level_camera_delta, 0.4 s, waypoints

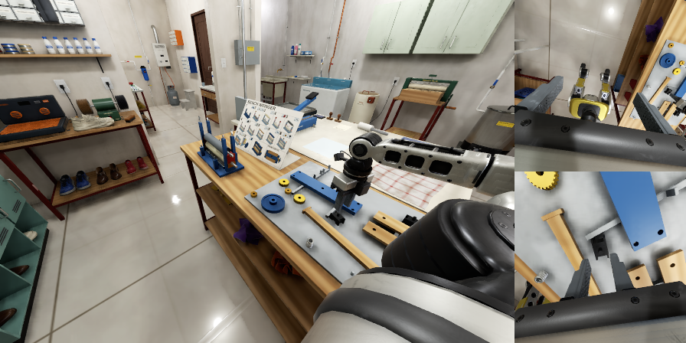R 279 404 401, 0 100 0, 91 0 41, 31. L -245 -37 180, 0 100 0, 77 0 64, 110. Base. Head -40 34. Camera 495, 0 56 83, 100 0 0

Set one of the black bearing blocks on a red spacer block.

R500539502
